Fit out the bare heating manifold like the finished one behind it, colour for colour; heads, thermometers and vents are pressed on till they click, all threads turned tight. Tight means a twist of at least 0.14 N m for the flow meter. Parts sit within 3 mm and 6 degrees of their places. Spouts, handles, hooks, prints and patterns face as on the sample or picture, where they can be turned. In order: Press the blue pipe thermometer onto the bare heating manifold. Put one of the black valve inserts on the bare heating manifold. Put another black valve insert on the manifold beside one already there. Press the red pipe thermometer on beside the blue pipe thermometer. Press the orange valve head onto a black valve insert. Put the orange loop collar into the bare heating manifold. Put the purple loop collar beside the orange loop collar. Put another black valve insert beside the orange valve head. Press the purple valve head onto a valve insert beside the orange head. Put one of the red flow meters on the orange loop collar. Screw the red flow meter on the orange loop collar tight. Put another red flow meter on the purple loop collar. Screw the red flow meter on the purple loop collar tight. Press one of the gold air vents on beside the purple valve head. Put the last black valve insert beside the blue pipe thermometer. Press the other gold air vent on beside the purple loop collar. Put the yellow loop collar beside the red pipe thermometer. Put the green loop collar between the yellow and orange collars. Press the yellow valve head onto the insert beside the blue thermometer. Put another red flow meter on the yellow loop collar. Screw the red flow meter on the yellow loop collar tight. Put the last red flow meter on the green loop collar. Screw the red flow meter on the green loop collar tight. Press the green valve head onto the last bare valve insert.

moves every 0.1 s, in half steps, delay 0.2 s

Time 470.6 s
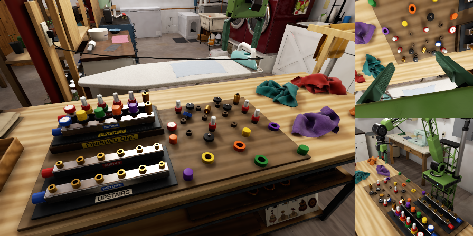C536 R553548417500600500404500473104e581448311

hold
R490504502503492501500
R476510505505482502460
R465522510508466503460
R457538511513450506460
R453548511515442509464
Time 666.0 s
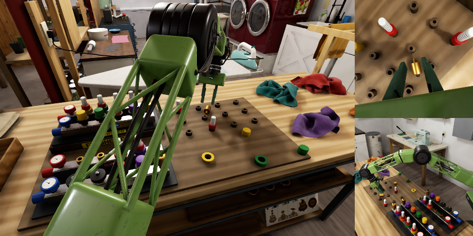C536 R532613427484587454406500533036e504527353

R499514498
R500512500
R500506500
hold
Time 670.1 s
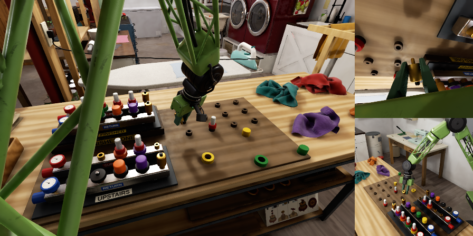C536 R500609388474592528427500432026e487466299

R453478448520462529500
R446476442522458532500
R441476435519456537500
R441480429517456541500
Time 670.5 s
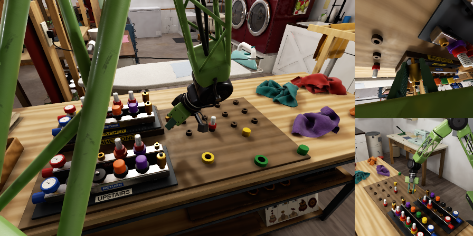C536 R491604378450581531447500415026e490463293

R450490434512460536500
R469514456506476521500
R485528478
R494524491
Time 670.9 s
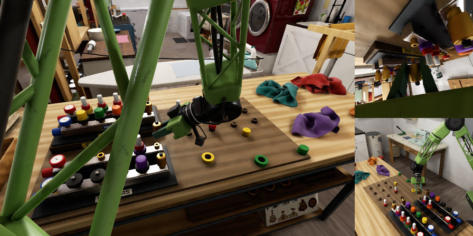C536 R479601364424561522473501404026e496466294

R499512498
hold
R500502500
hold
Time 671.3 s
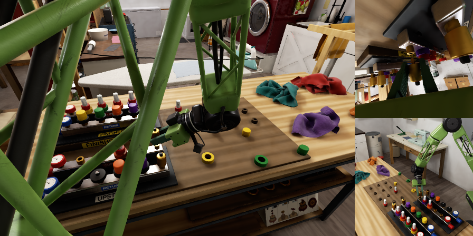C536 R478606363423560520475500403026e498469298

hold
R498506501501500502500
R498510501502500504500
R501514502
R502514499
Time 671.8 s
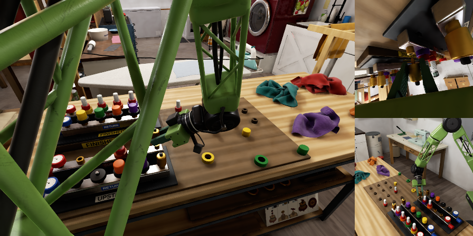C536 R478606363423560520475500403026e499469298

R500514500
R500516500
R498518501
R500518500
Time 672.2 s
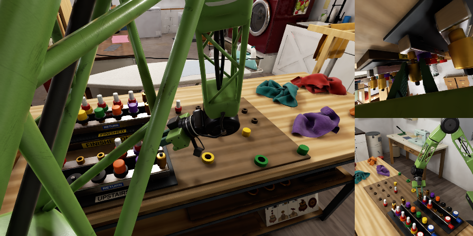C536 R478610363422559521474500403026e501472301

R500518500
R498522501
hold
hold
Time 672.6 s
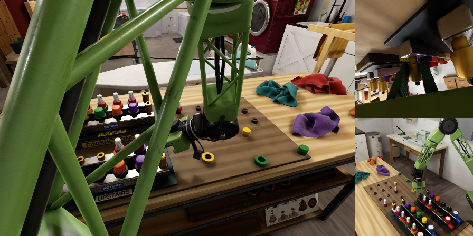C536 R478612363421558521475501403026e502473303

R498514501
R500508500
R500506500
R500506500497500499510
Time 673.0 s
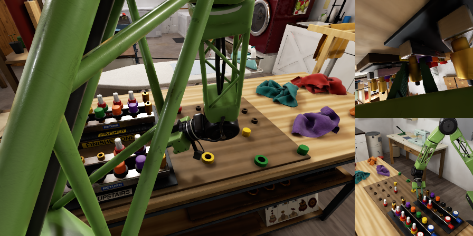C536 R478612363421558521475501403026e502473303

hold
hold
hold
R500494500
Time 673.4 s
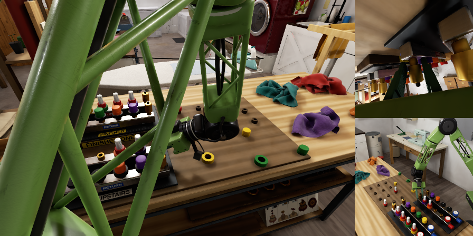C536 R479613363421558520475500403037e502473303

R500474500
R500452500
R499432498
R500428500500500496500
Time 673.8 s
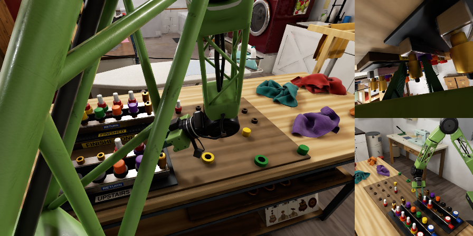C536 R478609363422559520475500403036e501472301

R506448498495500476500
R510476498488500455500
R512488497485500446500
R516490496484500444500
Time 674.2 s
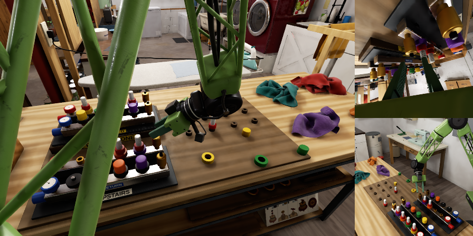C536 R480596362433572518475500403036e490460287

R516490496486500443500
R516488496486500445500
R516486496486500450500
R518486497487500451500
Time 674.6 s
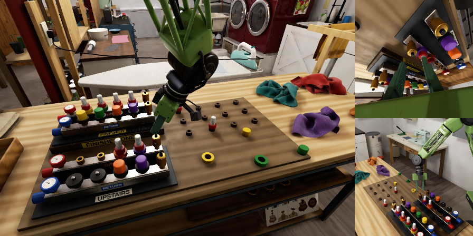C536 R482594362463592510475500403036e478454280

R514490497490500459500
R510494498492500469500
R506498500494500481500
hold
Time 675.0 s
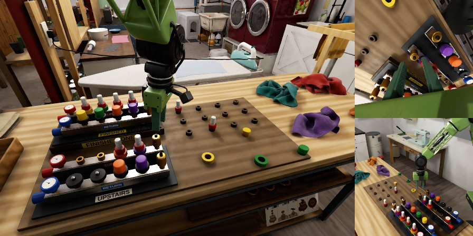C536 R486591361496600501474500403036e467451277

hold
hold
hold
B498503498
B492511495
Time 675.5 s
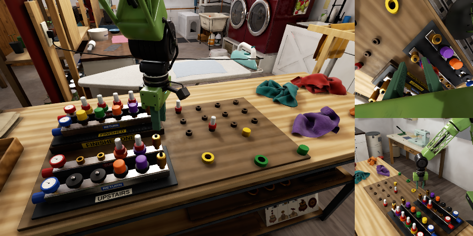C536 R486591361500600500474500403036e466451277

B484522489
B477532484
B471540480
B466546477
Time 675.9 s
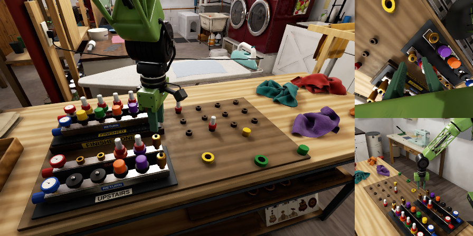C536 R483591359500600500473500404036e462451275

B463549476
B461549475
B462547476
B464542477
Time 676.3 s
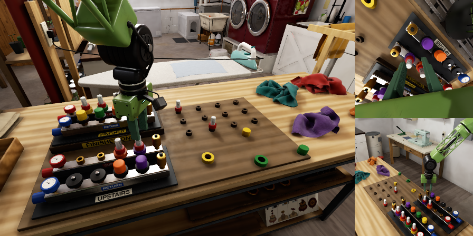C536 R471591349500600500466500406036e445451267

B468535481
B476527485
R501502502 B484518490
B492507495
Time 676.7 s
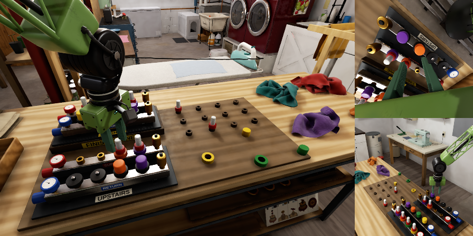C536 R457591338500600500460500409036e424451257

hold
hold
hold
hold
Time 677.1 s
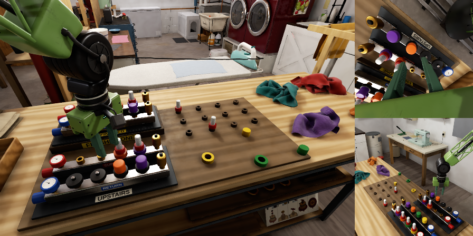C536 R456591335500600500458500409036e422451256

hold
R522494506500512500500
R547490515500526500518
R570500523500540500500
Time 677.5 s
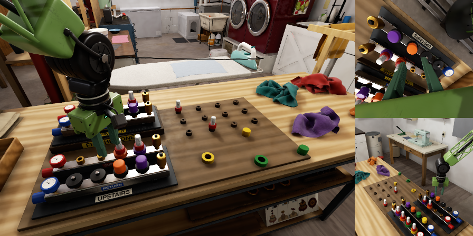C536 R456591336500600500458500409036e422451256

R583512529500554500500
R592522530500560500500
R594524531499560498500
R593522532499560498500
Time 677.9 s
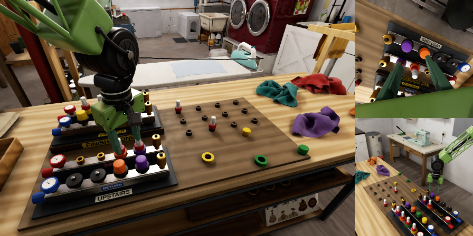C536 R472592341499600500430500429054e432456263

R593522532500562500500
R592522530500562500500
R593524532501560497500
R593526532501560497500
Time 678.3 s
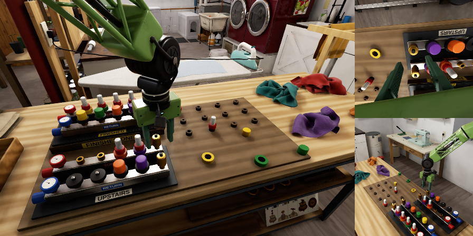C536 R492597348499600500405499468054e445464271

R592528530500560500500
R587536529500560500500
R582546527499560498500
R565558521499554498500
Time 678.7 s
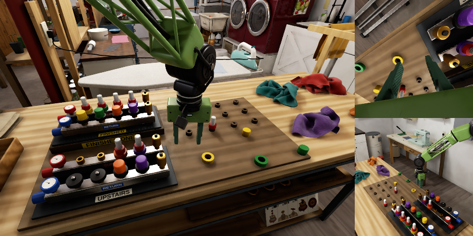C536 R510601354499600500400499507054e455471277

R547568515500546500500
R525556509502528499500
R510540503
R500522500
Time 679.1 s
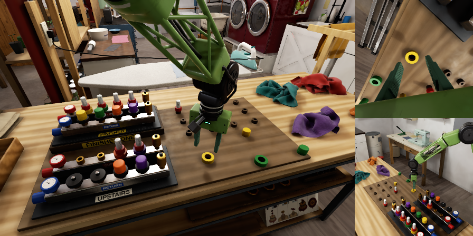C536 R524613358499600499411500546054e467482285

R500514500
hold
hold
hold
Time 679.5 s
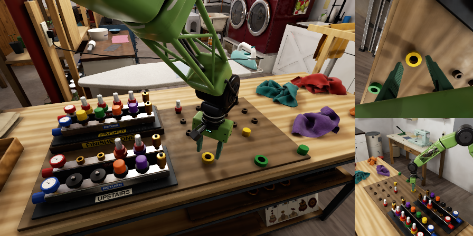C536 R525620359500600500413500550054e469485287

hold
R500516500
R500530500499500498500
R501530502
R500520500
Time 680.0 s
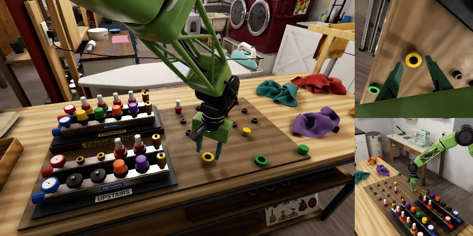C536 R525621359500600500413500549054e469486288

R500514500
R500510500
R500504500
hold
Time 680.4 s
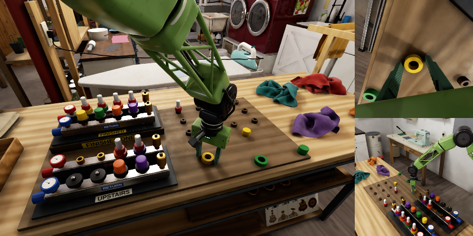C536 R525626359500600500413501549054e471488290

R500500500500500500481
hold
hold
hold
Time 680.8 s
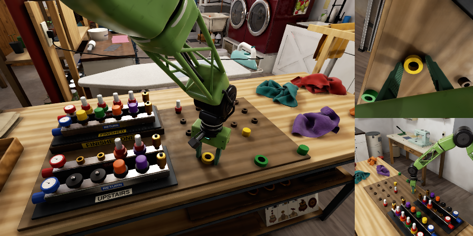C536 R525627359501600500413501549054e471488290

hold
hold
R500498500500500500494
R500492500
R498480501
